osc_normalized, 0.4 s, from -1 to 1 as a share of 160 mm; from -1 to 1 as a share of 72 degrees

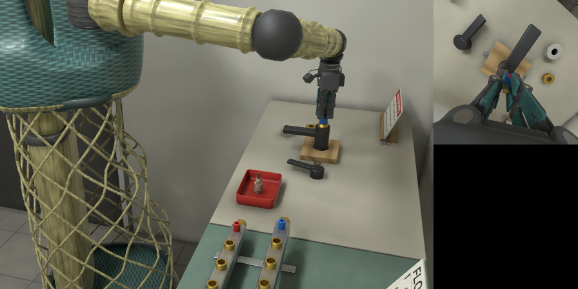R 767 -154 152, 0 0 -100, 14 99 0, 14. Base. Camera 203 -1614 842, 12 87 -47, 99 -14 0

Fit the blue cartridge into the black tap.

[-0.005, 0.000, -0.059, 0.000, 0.000, 0.000, 1.00, 0.000, 0.000, 0.000]
